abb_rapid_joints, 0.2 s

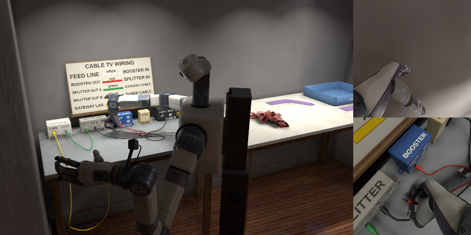R joints 74 52 -74 63 -117 80 -25, 683 -498 39, 64 14 -75, -53 -63 -57, 1, tips 18 34 106, 20 56 108, 7 45 63, -10 43 56, -22 42 50. L joints 19 36 71 124 78 -90 69, 370 502 385, 75 -66 1, -66 -75 -9, 96, tips 15 12 123, 21 -106 124, 4 -106 125, -13 -107 122, -28 -104 102. Torso joints 588. Base. Camera -66 1326 849, 15 -92 -36, -99 -16 0
T_ROB_R: MoveAbsJ [74.2,52.3,-74.5,63.2,-117.3,80.0,-24.6], vmax, fine, tool0;
T_ROB_R: g_MoveTo 1.5;
T_ROB_R: Set_thumb [17.6,34.3,106.0];
T_ROB_R: Set_index [19.6,56.3,107.9];
T_ROB_R: Set_middle [6.6,45.4,63.0];
T_ROB_R: Set_ring [-9.8,42.9,55.6];
T_ROB_R: Set_little [-21.7,41.6,50.5];
T_ROB_L: MoveAbsJ [19.1,35.6,70.5,124.5,78.2,-90.1,68.6], vmax, fine, tool0;
T_ROB_L: g_MoveTo 96.0;
T_ROB_L: Set_thumb [15.0,12.0,123.1];
T_ROB_L: Set_index [21.1,-105.6,124.2];
T_ROB_L: Set_middle [4.0,-106.2,125.3];
T_ROB_L: Set_ring [-12.6,-106.9,121.5];
T_ROB_L: Set_little [-28.2,-104.4,102.2];
Set_torso [588.3];
Set_base [0.0,0.0,0.0];

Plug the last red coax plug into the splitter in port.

T_ROB_R: MoveAbsJ [75.0,48.0,-73.2,55.1,-115.4,81.6,-20.4], vmax, fine, tool0;
T_ROB_R: g_MoveTo 0.4;
T_ROB_R: Set_thumb [18.6,42.4,101.7];
T_ROB_R: Set_index [20.5,47.4,103.4];
T_ROB_R: Set_middle [6.6,44.7,63.7];
T_ROB_R: Set_ring [-10.0,42.4,55.9];
T_ROB_R: Set_little [-21.1,40.8,51.0];
Set_base [0.1,-0.1,0.0];
